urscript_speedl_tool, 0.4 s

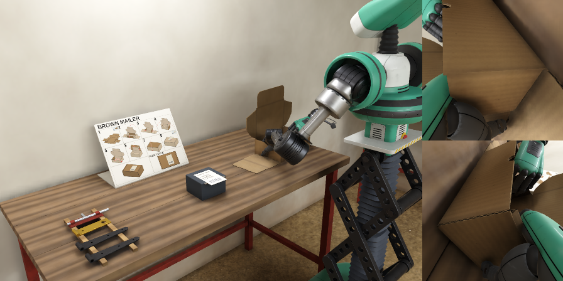R 421 679 1838, -42 86 30, -73 -12 -67, 15, tips 15 33 122, 21 62 123, 4 63 123, -12 68 122, -27 69 109. L 246 688 1699, -48 73 48, -68 3 -73, 0, tips 18 -33 125, 24 -45 124, 5 -48 123, -12 -51 120, -27 -48 109. Base. Camera 1559, -1 34 94, 100 3 0

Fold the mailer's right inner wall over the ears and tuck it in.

speedl(in_tool([-0.002, -0.009, -0.002, 0.00, 0.00, 0.00]), a=5) # right
rq_move(255) # right
set_thumb([0.000, 0.000, 0.000]) # right
set_index([0.000, 0.000, 0.000]) # right
set_middle([0.000, -0.002, 0.000]) # right
set_ring([0.000, 0.000, 0.000]) # right
set_little([0.000, 0.000, 0.000]) # right
speedl(in_tool([0.000, 0.000, 0.000, 0.00, 0.00, 0.00]), a=5) # left
rq_move(255) # left
set_thumb([0.000, 0.000, 0.000]) # left
set_index([0.000, 0.000, 0.000]) # left
set_middle([0.000, 0.000, 0.000]) # left
set_ring([0.000, 0.000, 0.000]) # left
set_little([0.000, 0.000, 0.000]) # left
set_base([0.000, 0.000, 0.000])
